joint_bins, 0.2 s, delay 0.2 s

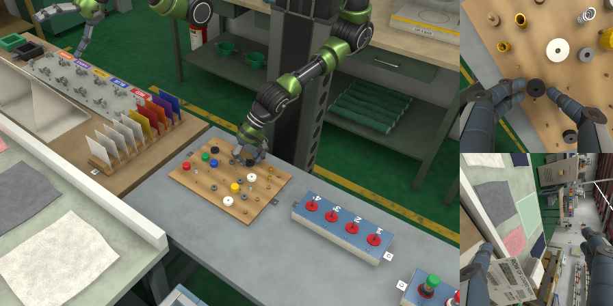R joints 14 16 117 0 -109 0, 648 -363 402, 87 -22 -44, 43 -11 90, 126, tips 0 -75 146, 12 74 147, -12 74 147. L joints -13 -15 96 14 -43 157, 410 129 22, 0 1 -100, 88 -47 0, 31, tips 0 24 145, 12 -23 146, -12 -24 146. Torso joints 819. Base. Camera 1138 626 897, -56 -45 -69, -61 79 -1

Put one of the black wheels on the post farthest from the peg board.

128 128 128 128 128 128 255 128 128 128 128 128 128 128 128 128 128 128 128 128 128 128 63 128 126 128 128 129 128 128 130 128 128 128 128 128
